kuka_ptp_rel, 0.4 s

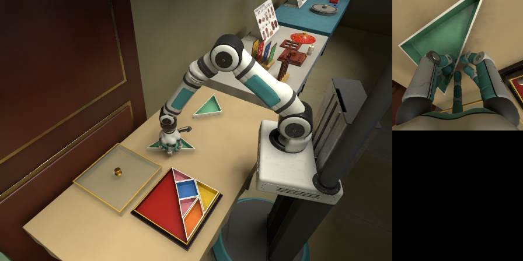R joints 5 46 105 -16 28 -57, 578 -80 820, 2 -14 -99, 41 90 -11, 28, tips 0 -22 147, 21 -7 147, 13 18 146, -13 18 147, -20 -7 147. Torso joints 720. Base. Camera 285 783 1805, 14 -71 -69, -98 -21 2

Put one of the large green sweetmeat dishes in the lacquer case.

PTP_REL {A1 0.05, A2 0.82, A3 -0.38, A4 -0.24, A5 -0.43, A6 0.22}
GRIP(27.8)
